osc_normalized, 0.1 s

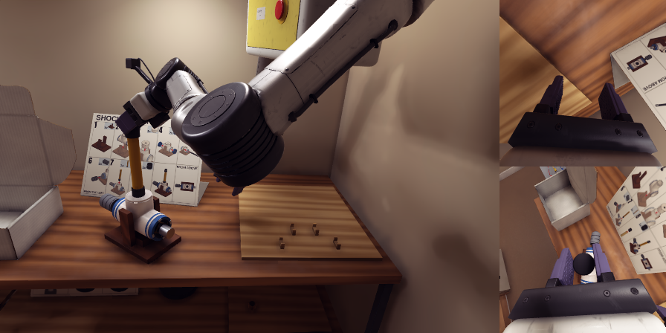R -385 109 342, -63 46 -63, 58 81 1, 33. L -118 150 129, -18 28 -94, -50 80 34, 60. Base. Camera -355 -631 539, 33 86 -39, 94 -34 6

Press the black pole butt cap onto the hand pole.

[-0.002, 0.003, 0.006, 0.000, 0.000, 0.000, -0.06, 0.000, 0.000, 0.000, 0.000, 0.000, 0.000, -0.28, 0.000, 0.000, 0.000]
